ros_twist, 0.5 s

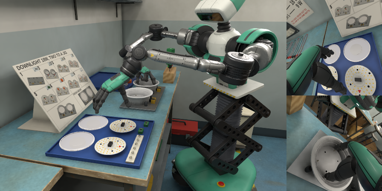R 431 -228 826, 1 7 -100, -80 59 3, 84, tips 16 10 127, 22 109 123, 4 108 126, -10 40 66, -21 39 59. L 727 173 900, -1 0 -100, -99 13 0, 96, tips 15 12 123, 21 -106 124, 4 -106 125, -13 -107 122, -28 -104 102. Base. Camera 906 897 1229, -36 -86 -36, -92 38 0

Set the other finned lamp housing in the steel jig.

right_twist: {linear: {x: 0.000, y: 0.000, z: 0.000}, angular: {x: 0.00, y: 0.00, z: 0.00}}
right_gripper: {position: 0.045}
right_thumb: {thumb_x: -0.005, thumb_y: 0.041, thumb_z: 0.004}
right_index: {index_x: -0.014, index_y: -0.048, index_z: 0.013}
right_middle: {middle_x: 0.006, middle_y: -0.163, middle_z: -0.091}
right_ring: {ring_x: 0.000, ring_y: 0.000, ring_z: 0.000}
right_little: {little_x: 0.000, little_y: 0.000, little_z: 0.000}
left_twist: {linear: {x: 0.000, y: 0.000, z: 0.000}, angular: {x: 0.00, y: 0.00, z: 0.00}}
left_gripper: {position: 0.096}
left_thumb: {thumb_x: 0.000, thumb_y: 0.000, thumb_z: 0.000}
left_index: {index_x: 0.000, index_y: 0.000, index_z: 0.000}
left_middle: {middle_x: 0.000, middle_y: 0.000, middle_z: 0.000}
left_ring: {ring_x: 0.000, ring_y: 0.000, ring_z: 0.000}
left_little: {little_x: 0.000, little_y: 0.000, little_z: 0.000}
cmd_vel: {linear: {x: 0.000, y: 0.000}, angular: {z: 0.000}}
